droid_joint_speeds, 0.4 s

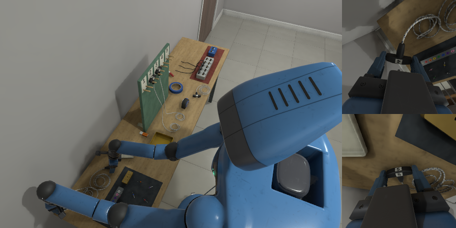R joints -15 37 56 5 -79 161, 673 -34 760, 21 14 -97, -56 83 0, 64. L joints 7 54 49 0 -103 -49, 709 289 892, 1 0 -100, -67 -74 -1, 64. Torso joints 601. Base. Camera 131 421 2044, 22 -59 -78, -93 -38 3

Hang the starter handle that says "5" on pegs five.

[-0.02, 0.03, 0.37, -0.08, -0.40, -0.09, 0.43, -0.12, 0.03, 0.28, -0.43, -0.22, -0.42, 0.42, 0.000, 0.000, 0.000, 0.000]
